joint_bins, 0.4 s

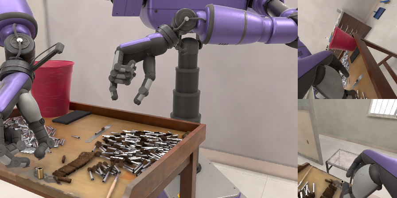R joints -43 110 6 102 13 -18 144, 759 -716 39, 32 37 -87, 77 -63 1, 9, tips 29 57 196, 30 108 198, 11 76 130, -17 70 115, -37 68 104. L joints 74 -8 -89 95 58 -46 -25, 460 -425 115, 37 -33 -87, 53 84 -10, 36, tips 26 -38 218, 27 -124 219, 11 -77 130, -17 -71 116, -37 -69 104. Torso joints 411. Camera 1466 -625 367, -93 26 -25, 27 96 0

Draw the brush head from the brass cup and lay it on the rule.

180 129 81 134 148 139 108 38 128 121 128 128 135 128 128 128 128 128 128 128 128 128 128 128 128 128 128 128 128 128 54 128 128 128 128 128 128 128 128 128 128 128 128 128 128 128 129
